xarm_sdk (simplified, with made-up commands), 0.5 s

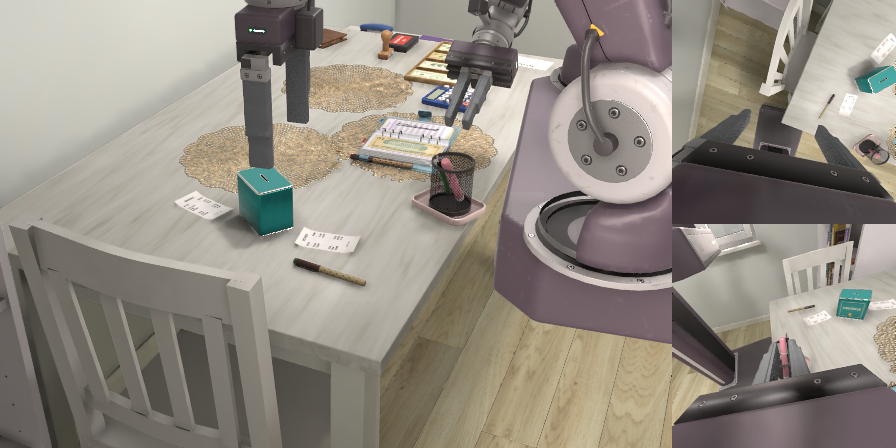R 269 -431 143, 15 86 -48, 98 -17 0, 18. L 405 41 303, 0 0 -100, 0 -100 0, 110. Camera 122 825 676, 23 -83 -51, -96 -27 0
right.set_servo_cartesian([268.8, -430.8, 142.6, -180.0, -61.1, 79.9])
right.set_gripper_position(137)
left.set_servo_cartesian([404.6, 40.6, 302.8, -179.9, 0.1, 0.0])
left.set_gripper_position(850)

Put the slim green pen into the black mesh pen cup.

right.set_servo_cartesian([268.4, -435.1, 162.0, -180.1, -60.8, 80.1])
right.set_gripper_position(446)
left.set_servo_cartesian([404.6, 40.7, 302.8, -180.0, 0.1, 0.0])
